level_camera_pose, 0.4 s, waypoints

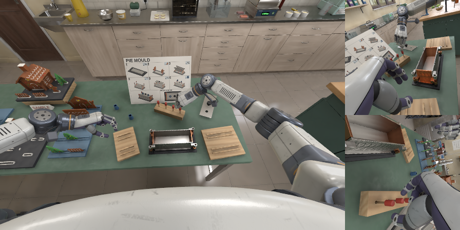R 51 607 494, -24 89 38, -84 0 -54, 26, tips 15 18 124, 15 76 125, 6 44 75, -10 41 66, -22 39 60. L -279 526 277, 45 88 -11, -71 28 -64, 33, tips 15 -23 124, 24 -71 125, 6 -71 125, -10 -40 66, -21 -39 60. Base. Head -3 55. Camera 725, 0 82 57, 100 0 0
R513652374476589538416500446026t500500500i500500500m500500500r500500500l500500500 L430632319545588489429528436033t500500500i500500500m500500500r500500500l500500500 B500500500 E500500

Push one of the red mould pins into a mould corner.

R512656374476589538416500446018t500505500i500495500 L430631319545588489428528436033m500499500l500500499
